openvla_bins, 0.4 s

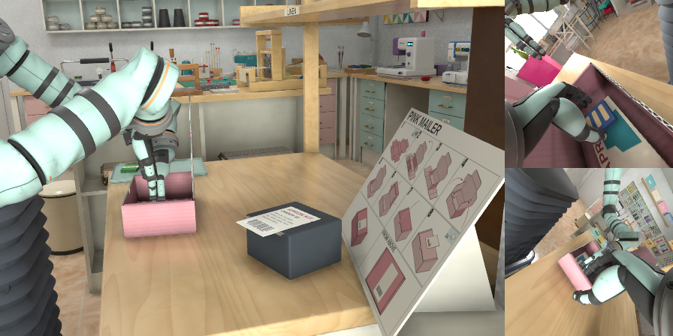R -171 16 813, 9 93 36, -32 -32 89, 34, tips 13 16 105, 17 63 105, 3 63 105. L -190 76 999, 3 97 26, -12 -25 96, 55, tips 12 -6 104, 18 -73 105, 3 -73 105. Base. Camera 1142, -3 -97 -26

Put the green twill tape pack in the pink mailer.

128 128 128 128 128 128 108 128 128 128 128 128 128 128 128 128 123 79 138 128 119 125 173 128 128 128 128 128 128 128 128 128 128 128 128
